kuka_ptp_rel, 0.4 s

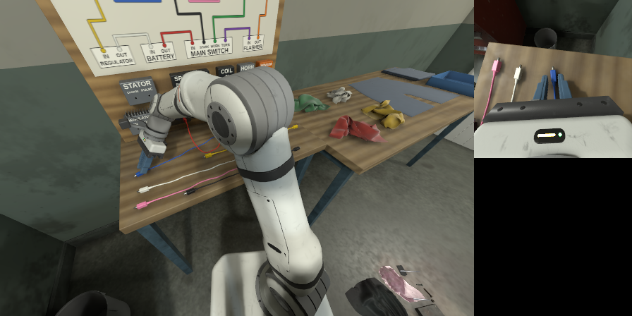R joints -39 22 94 41 68 -104, 397 444 846, -36 50 -79, 81 58 0, 20. Torso joints 221. Base. Camera 5 144 1255, 71 -5 -70, -7 -100 0

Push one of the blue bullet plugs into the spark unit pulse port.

PTP_REL {A1 -0.61, A2 0.89, A3 0.55, A4 0.40, A5 -1.23, A6 -0.75}
